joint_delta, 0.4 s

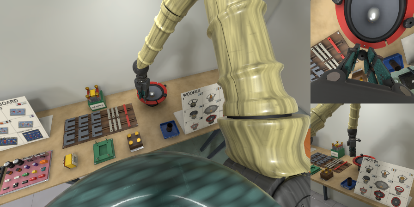R joints 126 11 18 108 -49 -28 -89, 701 -144 182, 1 0 -100, -70 -72 0, 23. Torso joints 786. Base. Head -19 52. Camera 122 -25 847, 58 -20 -79, -33 -94 0

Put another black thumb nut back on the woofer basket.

R493502496496498504498495 B500500500
